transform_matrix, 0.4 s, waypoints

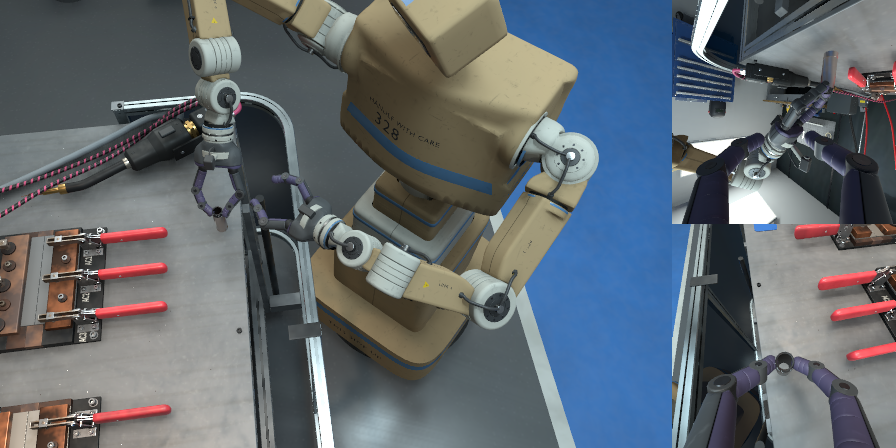R 446 -243 100, 52 32 -80, 52 -85 0, 15, tips 0 -15 146, 0 16 146. L 385 -155 174, -6 -98 -20, 99 -3 -15, 46, tips 0 32 146, 0 -31 147. Camera 823 324 1163, -41 -29 -87, -60 80 2
right matrix: 0.681 0.520 0.515 0.446 0.412 -0.854 0.318 -0.243 0.605 -0.004 -0.796 0.100; gripper: 0.015; thumb: 0.000 -0.015 0.146; index: 0.000 0.016 0.146
left matrix: -0.141 0.988 -0.064 0.385 0.210 -0.033 -0.977 -0.155 -0.967 -0.151 -0.203 0.174; gripper: 0.046; thumb: 0.000 0.032 0.146; index: 0.000 -0.031 0.147

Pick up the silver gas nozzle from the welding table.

right matrix: 0.754 0.473 0.456 0.404 0.317 -0.870 0.378 -0.244 0.576 -0.140 -0.805 0.165; gripper: 0.000; thumb: 0.000 0.012 0.131; index: 0.000 -0.022 0.123
left matrix: -0.143 0.988 -0.060 0.384 0.209 -0.029 -0.978 -0.175 -0.968 -0.152 -0.202 0.169; gripper: 0.045
